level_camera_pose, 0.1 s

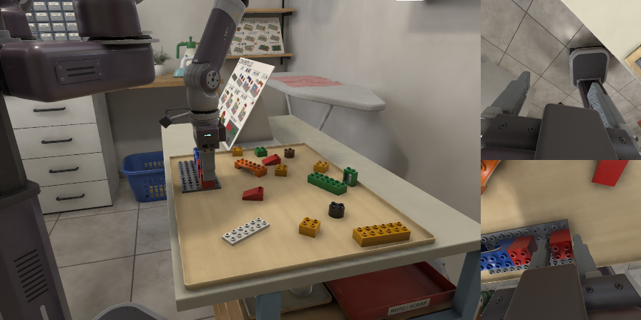R -86 315 722, 0 100 0, 23 0 -97, 39. L -411 49 1130, 0 100 -1, 68 0 -73, 94. Base. Camera 362, -1 37 93, 100 2 0
R479579430500600500523500403039 L397512533500600499568500427094 B500500500

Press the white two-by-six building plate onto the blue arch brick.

R479577431500600500524500403038
